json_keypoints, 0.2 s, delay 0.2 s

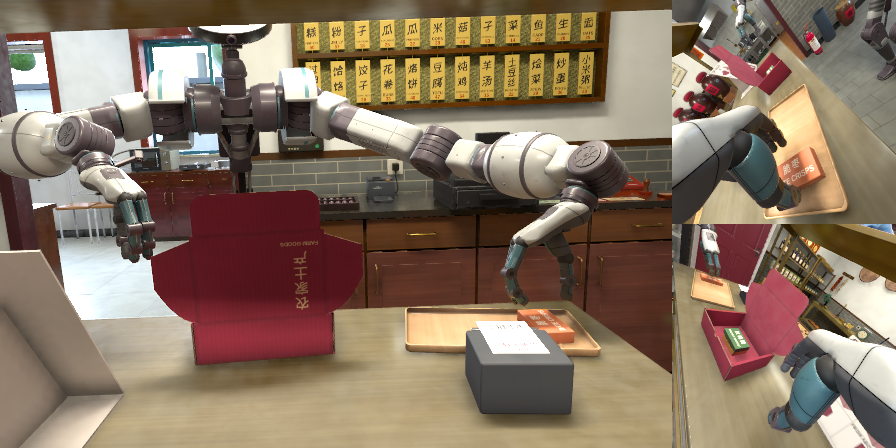R 672 -207 177, 13 7 -99, 86 50 15, 66, tips 21 15 153, 30 101 155, 6 101 155. L 843 532 73, 23 -2 -97, 6 100 -1, 73, tips 22 -12 153, 30 -104 155, 6 -105 154. Base. Camera 1620 1 386, -96 18 -19, 19 98 -4
{"right": {"points": [656.9, -215.8, 295.5, 635.5, -228.2, 170.5, 708.9, -185.5, 183.1], "thumb": [21.0, 14.9, 153.4], "index": [29.9, 101.1, 154.6], "middle": [5.8, 101.2, 154.7]}, "left": {"points": [814.7, 534.5, 190.0, 845.4, 578.2, 73.0, 839.6, 485.8, 73.6], "thumb": [21.7, -11.8, 153.4], "index": [29.7, -104.4, 154.6], "middle": [5.7, -105.0, 154.5]}, "base": [0.0, 0.0, 0.000]}

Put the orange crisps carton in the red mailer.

{"right": {"points": [657.0, -215.7, 295.8, 635.4, -228.2, 170.7, 709.1, -185.4, 183.4], "thumb": [21.2, 15.2, 153.6], "index": [29.9, 101.3, 154.6], "middle": [5.8, 101.2, 154.8]}, "left": {"points": [814.0, 530.6, 157.9, 844.4, 574.8, 41.0, 839.8, 482.3, 41.6], "thumb": [21.7, -11.0, 153.4], "index": [29.8, -104.1, 154.6]}, "base": [0.0, 0.1, 0.000]}
